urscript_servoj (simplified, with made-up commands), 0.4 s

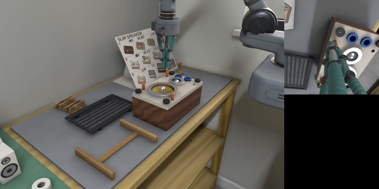R joints 16 -32 25 114 -13 48 35, 531 47 172, 0 0 -100, -52 -85 0, 9. Torso joints 856. Base. Camera 23 861 524, 55 -70 -47, -79 -62 0
servoj([0.2879, -0.5659, 0.4362, 1.9857, -0.2195, 0.8381, 0.6077])
rq_move(238)
set_torso([0.856])
set_base([0.000, 0.000, 0.0000])

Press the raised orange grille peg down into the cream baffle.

servoj([0.2836, -0.5630, 0.4739, 1.9874, -0.2143, 0.8036, 0.6220])
rq_move(237)
